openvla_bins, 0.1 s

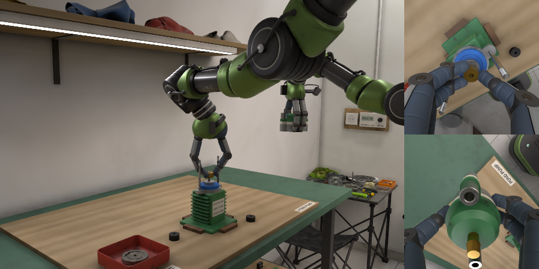R 300 -28 1178, -1 99 13, 14 13 -98, 49, tips 0 -33 145, 12 33 146, -12 33 146. L 20 95 937, 0 99 12, 99 -2 15, 11, tips 0 16 145, 12 -12 146, -12 -11 146. Base. Camera 366, 0 -99 -12

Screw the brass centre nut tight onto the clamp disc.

128 128 128 128 128 128 68 128 128 128 128 128 128 128 128 128 128 129 128 128 128 128 0 128 128 128 128 128 128 128 128 128 128 128 128
